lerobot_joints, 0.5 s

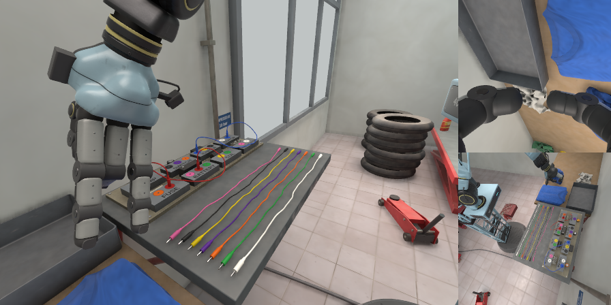R joints -26 32 4 113 -76 5 -55, 727 355 247, 52 22 -83, -82 42 -40, 23, tips 0 -24 158, 30 122 159, 0 22 160, -30 125 157. Torso joints 634. Base. Camera 416 526 378, 39 -84 -39, -91 -40 -5
{"j1.pos": -26.0, "j2.pos": 31.6, "j3.pos": 4.1, "j4.pos": 113.1, "j5.pos": -76.3, "j6.pos": 5.3, "j7.pos": -55.0, "grip.pos": 15, "thumb_x.pos": 0.0, "thumb_y.pos": -24.1, "thumb_z.pos": 158.0, "index_x.pos": 30.3, "index_y.pos": 122.5, "index_z.pos": 159.0, "middle_x.pos": 0.0, "middle_y.pos": 22.2, "middle_z.pos": 159.9, "ring_x.pos": -30.3, "ring_y.pos": 125.0, "ring_z.pos": 156.7, "t1.pos": 633.8, "forward.pos": 0.0, "left.pos": 0.0, "turn_left.pos": 0.0}

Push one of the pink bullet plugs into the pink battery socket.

{"j1.pos": -25.4, "j2.pos": 33.0, "j3.pos": 5.4, "j4.pos": 109.6, "j5.pos": -65.0, "j6.pos": 27.5, "j7.pos": -73.4, "grip.pos": 15, "thumb_x.pos": 0.0, "thumb_y.pos": -23.9, "thumb_z.pos": 158.0, "index_x.pos": 30.3, "index_y.pos": 125.6, "index_z.pos": 156.0, "middle_x.pos": 0.0, "middle_y.pos": 22.3, "middle_z.pos": 159.9, "ring_x.pos": -30.3, "ring_y.pos": 124.2, "ring_z.pos": 156.5, "t1.pos": 633.8, "forward.pos": 0.1, "left.pos": 0.0, "turn_left.pos": 0.0}
